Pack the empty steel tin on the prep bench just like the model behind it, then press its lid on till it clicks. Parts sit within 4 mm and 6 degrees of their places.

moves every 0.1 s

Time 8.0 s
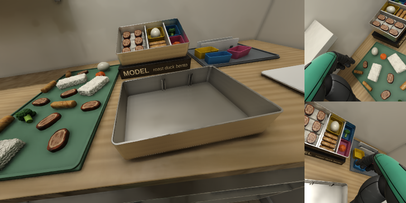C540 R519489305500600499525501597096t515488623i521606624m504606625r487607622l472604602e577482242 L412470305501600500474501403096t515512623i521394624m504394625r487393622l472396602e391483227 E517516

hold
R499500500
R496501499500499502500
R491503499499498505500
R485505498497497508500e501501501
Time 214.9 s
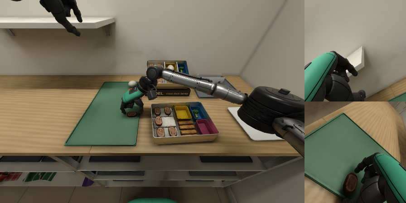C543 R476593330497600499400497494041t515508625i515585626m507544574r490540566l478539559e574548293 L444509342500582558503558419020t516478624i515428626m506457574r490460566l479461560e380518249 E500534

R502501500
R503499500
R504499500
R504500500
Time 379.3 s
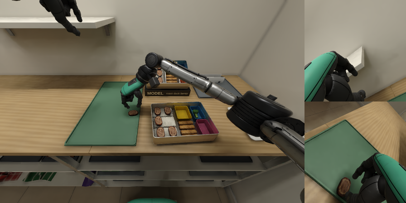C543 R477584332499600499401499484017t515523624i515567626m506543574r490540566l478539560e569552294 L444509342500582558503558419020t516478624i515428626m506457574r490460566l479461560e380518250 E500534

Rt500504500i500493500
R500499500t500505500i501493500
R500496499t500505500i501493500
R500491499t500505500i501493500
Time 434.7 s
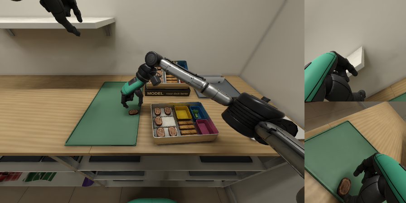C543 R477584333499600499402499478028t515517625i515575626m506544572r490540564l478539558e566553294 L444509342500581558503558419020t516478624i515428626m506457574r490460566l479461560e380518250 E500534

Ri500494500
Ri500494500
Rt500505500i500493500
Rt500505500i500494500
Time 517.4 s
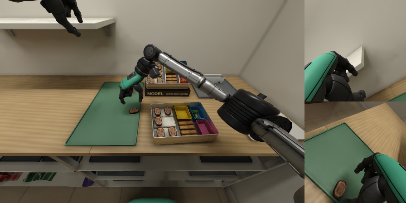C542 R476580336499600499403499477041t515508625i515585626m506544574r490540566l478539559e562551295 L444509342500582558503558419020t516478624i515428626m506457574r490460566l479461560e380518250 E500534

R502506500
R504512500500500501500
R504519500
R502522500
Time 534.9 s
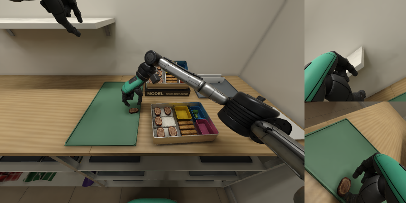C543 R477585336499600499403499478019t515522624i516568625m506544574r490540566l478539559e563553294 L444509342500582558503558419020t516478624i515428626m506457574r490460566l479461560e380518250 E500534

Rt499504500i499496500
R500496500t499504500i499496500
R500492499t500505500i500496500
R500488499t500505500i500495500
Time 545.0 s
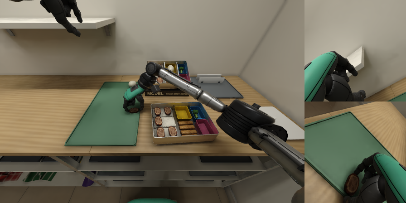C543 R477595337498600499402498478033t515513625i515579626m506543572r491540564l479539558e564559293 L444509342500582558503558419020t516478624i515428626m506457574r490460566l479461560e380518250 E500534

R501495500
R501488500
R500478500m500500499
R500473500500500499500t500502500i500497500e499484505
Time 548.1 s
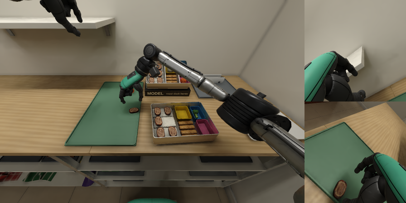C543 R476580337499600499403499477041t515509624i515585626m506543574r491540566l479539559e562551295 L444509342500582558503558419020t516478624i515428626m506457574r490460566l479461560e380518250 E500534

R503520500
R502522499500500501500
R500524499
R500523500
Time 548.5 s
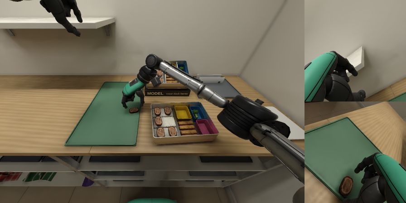C543 R477589337498600499403498477041t515509624i515585626m506543574r491540566l479539559e563556293 L444509342500582558503558419020t516478624i515428626m506457574r490460566l479461560e380518249 E500534

R500519500
R500513500
hold
R500502499
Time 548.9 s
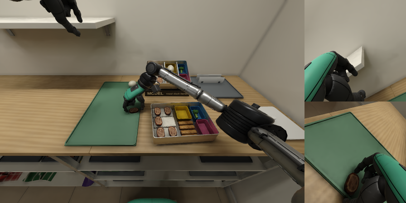C543 R477595337498600499403498477041t515509624i515585626m506543574r491540566l479539559e563559293 L444509342500582558503558419020t516478624i515428626m506457574r490460566l479461560e380518249 E500534

Ri500501500
hold
Rt500504500i500498500
Rt500505500i500496500
hold
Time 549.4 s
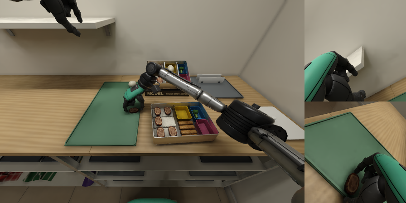C543 R477595337498600499403497477037t515512624i515584626m506543574r491540566l479539559e563559293 L444509342500582558503558419020t516478624i515428626m506457574r490460566l479461560e380518250 E500534

Rt500504500i500496500
Ri500496500
Rt500498500i500496500
Rt500498500i500496500
Ri500496500
hold
Ri501495500
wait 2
Ri500495500
Ri500495500
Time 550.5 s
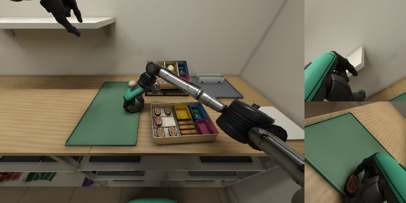C543 R477595337498600499403497477035t515511625i515579626m506543574r491540566l479539559e563559293 L444509342500582558503558419020t516478624i515428626m506457574r490460566l479461560e380518250 E500534

Ri500495500
Ri500494500
hold
Rt500502500i500497499
Ri501497499m500500499r499500499l500500499
Rt500503500i501496499m500500498
Rr500501498l500500498
hold
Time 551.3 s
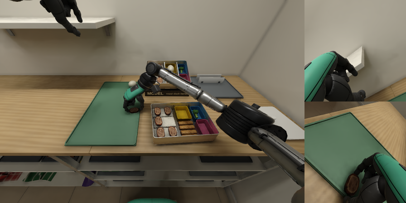C543 R477595337498600499403497477033t515513625i515578625m506543572r490541564l478539558e563559293 L444509342500582558503558419020t516478624i515428626m506457574r490460566l479461560e380518250 E500534

Rm500500499
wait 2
R501494500
R500488500
R500479500500500499500e500487504
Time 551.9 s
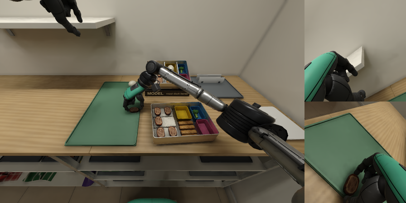C543 R477593337498600499403498478032t515514625i515577625m506543571r490541564l478539557e563558293 L444509342500582558503558419020t516478624i515428626m506457574r490460566l479461560e380518250 E500534

R500473500
R500475500t500502500i500498500
hold
Rt500503500i500498501m500500503r500499503l501500502
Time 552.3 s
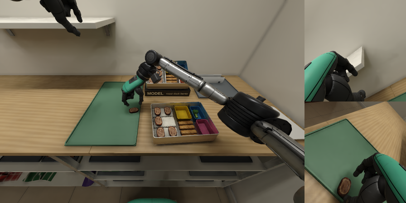C543 R477584337499600499403499477029t515515625i515574625m506543571r490541564l478539557e563553294 L444509342500582558503558419020t516478624i515428626m506457574r490460566l479461560e380518250 E500534

Rt500505500i500496501
Rt500505500i500496500
Rt500505500i500494500l500500501
Rt500505500i500493500
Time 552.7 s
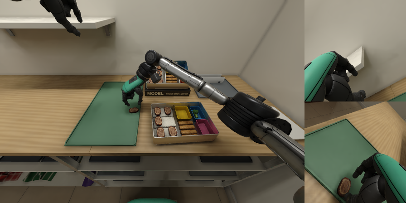C543 R477584337499600498403499477021t515520625i515569626m507543574r490540566l479539559e563553294 L444509342500582558503558419020t516478624i515428626m506457574r490460566l479461560e380518249 E500534

Rt500505500
R500499500t499505500i500493500
R500496500t499505500i500493500
R500492500t500505500i501493500
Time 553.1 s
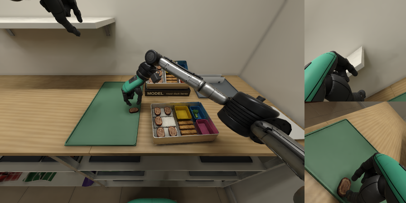C543 R477584337499600498403499477011t515526625i515561626m507543574r490540566l479539560e563553294 L444509342500582558503558419020t516478624i515428626m506457574r490460566l479461560e380518249 E500534

R500488499t500505500i501493500
R500486499500500499500t500502500i500503500
R498490500t500494500i499513499
R496496501500499500500t500488500i499519499
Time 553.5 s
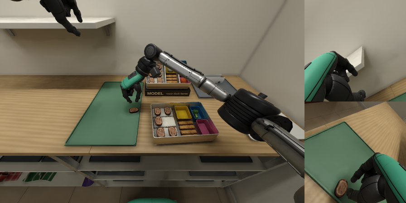C543 R477579337500600499403499477009t515529625i516561626m507543574r490540566l479539560e562551295 L444509342500582558503558419020t516478624i515428626m506457574r490460566l479461560e380518250 E500534

Rt500484500i499521500
Rt500484500i499518500
Ri500511500
hold
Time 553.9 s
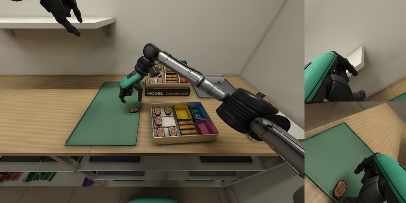C543 R476579337499600499403499477038t515510625i515584626m507544574r490540566l479539560e561551295 L444509342500582558503558419020t516478624i515428626m506457574r490460566l479461560e380518249 E500534

hold
hold
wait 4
R502506500500501501500
R503513500
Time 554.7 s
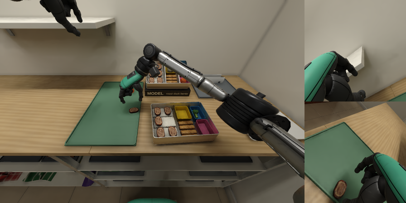C543 R476580337499600499403499477041t515508625i515585626m507544574r490540566l479539560e562551295 L444509342500582558503558419020t516478624i515428626m506457574r490460566l479461560e380518250 E500534

R503520500
R501523499
R500524499
R500523500
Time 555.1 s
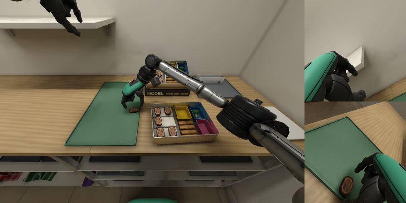C543 R477589337498600499403498477041t515508625i515585626m507544574r490540566l479539560e563556293 L444509342500582558503558419020t516478624i515428626m506457574r490460566l479461560e380518249 E500534

R500518500
R500513500
R500506500
hold
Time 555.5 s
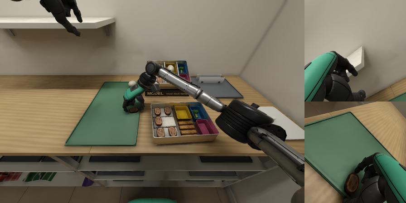C543 R477595337498600499403498477041t515508625i515585626m507544574r490540566l479539560e563559293 L444509342500582558503558419020t516478624i515428626m506457574r490460566l479461560e380518250 E500534

hold
Rt500504500i500495500
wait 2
Rt500503500i500495500
hold
Rt500503500i500495500
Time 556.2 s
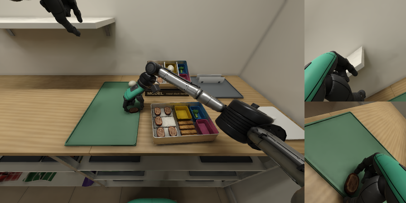C543 R477595337498600499403498477035t515512625i515581626m507544574r490540566l479539560e563559293 L444509342500582558503558419020t516478624i515428626m506457574r490460566l479461560e380518250 E500534

Rt500498500i500495500
Ri500495500
Ri500495500
Ri500495500
R501501500i500494500
Rt500502500i500497500m500500499r500500499l500500499
R501501500i501497499m500500498r500500498
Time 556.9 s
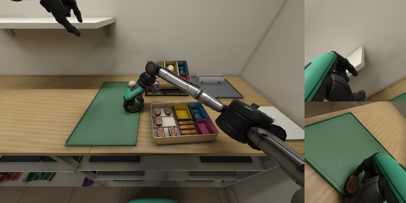C543 R477595337498600499403498477035t515511625i514578626m507544573r490540566l479539559e563559293 L444509342500582558503558419020t516478624i515428626m506457574r490460566l479461560e380518250 E500534

Rt500503499i501496499l500500498
Rm500500498r500501498
Rt500502500
Rt500501500
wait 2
R501495500
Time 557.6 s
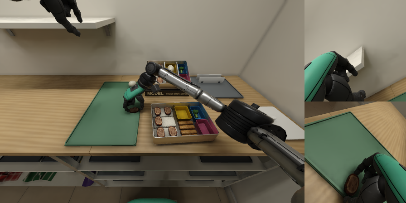C543 R477595337498600499403498478033t515513624i515578625m507544572r490541564l479539558e563559293 L444509342500582558503558419020t516478624i515428626m506457574r490460566l479461560e380518250 E500534

R501488500
R500478500l500500499
R500473500501500499500e500484504
R499476499t500502500i500497500e500485504
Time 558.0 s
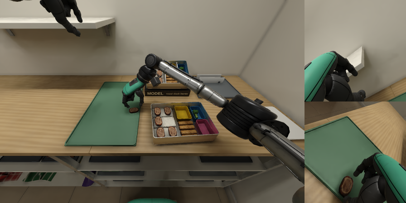C543 R477586337499600499403499478031t515513624i515574625m507544572r490541564l478539557e563555294 L444509342500582558503558419020t516478624i515428626m506457574r490460566l479461560e380518250 E500534

R500487499
Rt500503500m500500503r500499502l500500503
Rt500505500i500496500
Rt500505500
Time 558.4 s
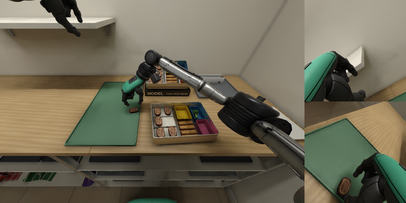C543 R477584337499600499403499478025t515517624i515571625m507543574r491540565l478539560e563553294 L444509342500582558503558418020t516478624i515428626m506457574r490460566l479461560e380518249 E500534

Rt500505500i500496500
Rt500504500i500496500
Rt500504500
Rt500504500i500496500
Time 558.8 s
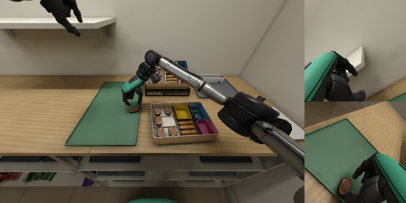C543 R477584337499600499403499478018t515522624i515567625m507543574r491540566l478539560e563553294 L444509342500582558503558419020t516478624i515428626m506457574r490460566l479461560e380518250 E500534

R500498500t500504500i500496500
R500494500t500504500i500496500
R500490499t500504500i500496500
R500486499t499504500i500496500
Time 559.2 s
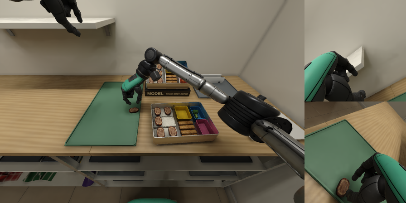C543 R477582337499600499403499477011t516527624i515562625m507544574r491540566l478539560e563552294 L444509342500582558503558419020t516478624i515428626m506457574r490460566l479461560e380518250 E500534

R499488500t500495500i500510500
R497493501t500488500i500516500
R497499501t500482500i500521500
Rt500486500i500515500 L500500500
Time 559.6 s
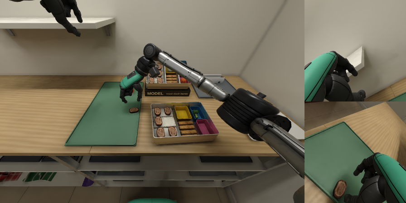C543 R476579337499600499403499477033t515514624i515580625m507544574r491540566l478539560e562551295 L444509342500582558503558419020t516478624i515428626m506457574r490460566l479461560e380518250 E500534

R500500500
hold
hold
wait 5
R502506500499501501500
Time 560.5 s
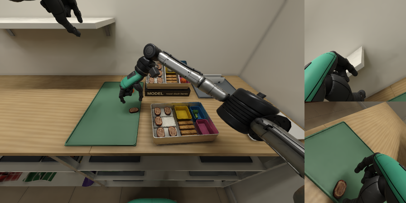C543 R476579337499600499403499477041t515509624i515585625m507544574r491540566l478539560e562551295 L444509342500582558503558419020t516478624i515428626m506457574r490460566l479461560e380518250 E500534

R503513500
R503519500499501501500
R501522499
R500524499
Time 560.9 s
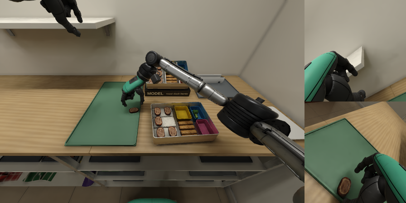C543 R477586337498600498402498479041t515509624i515585625m507544574r491540566l478539560e563555294 L444509342500582558503558419020t516478624i515428626m506457574r490460566l479461560e380518250 E500534

R500523499
R500519500
R500513500
R500507500
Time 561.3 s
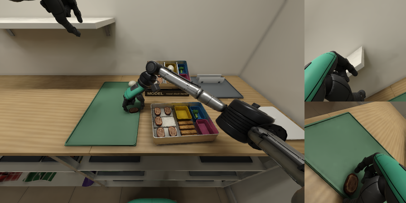C543 R477594337498600498402498479041t515509624i515585625m507544574r491540566l478539560e563559293 L444509342500582558503558419020t516478624i515428626m506457574r490460566l479461560e380518250 E500534

hold
hold
Rt500503500i500497500
Rt500506500i500495500
hold
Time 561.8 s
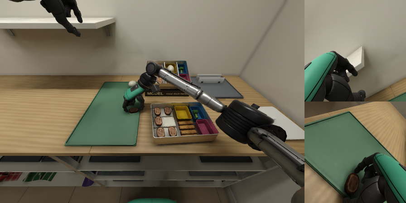C543 R477595337498600498402497479038t515511624i515584625m507544574r491540566l478539560e563559293 L444509342500582558503558419020t516478624i515428626m506457574r490460566l479461560e380518250 E500534

Rt500504500i500495500
Rt500499500i500495500
Ri500495500
Ri500495500
Rt500499500i500495500
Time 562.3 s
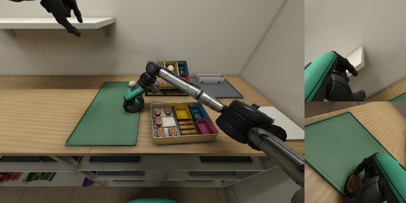C543 R477595337498600498402497479035t515511624i515580625m507544574r491540566l478539560e563559293 L444509342500582558503558419020t516478624i515428626m506457574r490460566l479461560e380518250 E500534

Ri500495500
Ri500495500
Ri500495500
Rt500501500i500499500
Rt500503500i500498500m500500499r500501499l501500499
Ri500497500m500500498l501500498
Rm500500497r500501498
Rt500502500
Rl500500499
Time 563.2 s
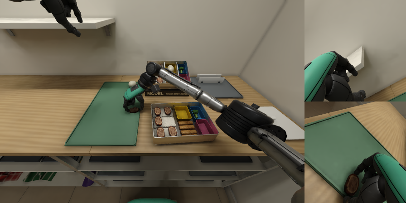C542 R477595337498600498402497479033t515513624i515579626m507544571r491541564l479539558e563559293 L444509342500582558503558419020t516478624i515428626m506457574r490460566l479461560e380518250 E500534

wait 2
R500495500
R500488500
R500478500500500499500t500502500
R500473500t500502500i501496500e499484505
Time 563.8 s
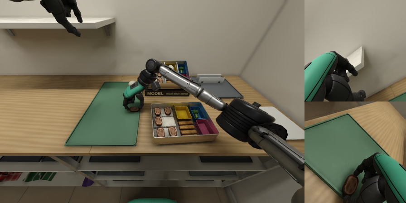C543 R477591337498600498402498479031t515514624i515576626m507544571r491541564l479539557e563557293 L444509342500582558503558419020t516478624i515428626m506457574r490460566l479461560e380518249 E500534

R499476499501500499500t500503500
R500488499i500497500
Rt500503500i500496500m500500503r499499503l500500502
Rt500505500i500494500
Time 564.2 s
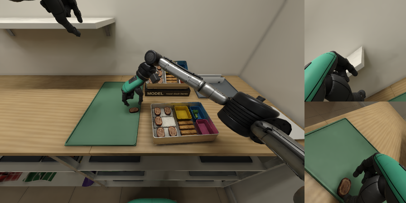C543 R477584337499600499402499479026t515517625i515572626m507544572r490541564l479539558e563553294 L444509342500582558503558419020t516478624i515428626m506457574r490460566l479461560e380518250 E500534

Ri500494500
Rt500505500i500494500
Rt500505500i500494500
Rt499505500i500494500
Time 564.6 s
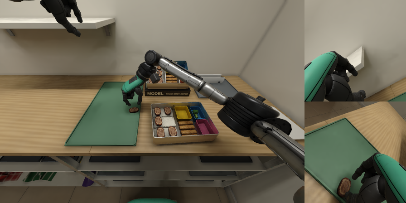C543 R477584337499600499402499479017t516523625i515565626m507544574r490540566l479539559e563553294 L444509342500582558503558419020t516478624i515428626m506457574r490460566l479461560e380518250 E500534

Rt499505500i500493500
R500497500t500505500i501493500
R500493499t500505500i501493500
R500488499t500505500i501493500
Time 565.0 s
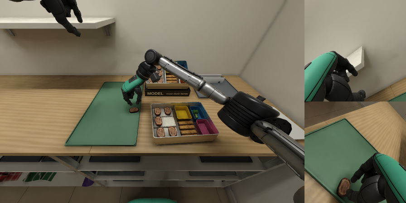C543 R477583337499600499402499479007t515528625i516557626m507544574r490540566l479539559e563553294 L444509342500582558503558419020t516478624i515428626m506457574r490460566l479461560e380518249 E500534

R500486500i500498500
R499489501500499500500t500496500i499512499
R497495501500498500500t500489500i498519500
R497499501t500484500i499523500
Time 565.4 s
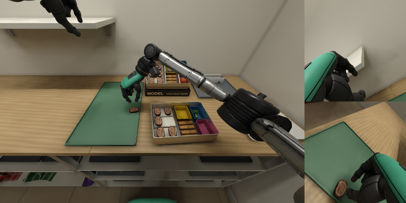C543 R476579337499600499403499477012t515527625i516564626m507544574r490540566l479539559e562551295 L444509342500582558503558419020t516478624i515428626m506457574r490460566l479461560e380518250 E500534

Rt500482500i499521500
Ri500514499
Rt500492499
Rt500497500
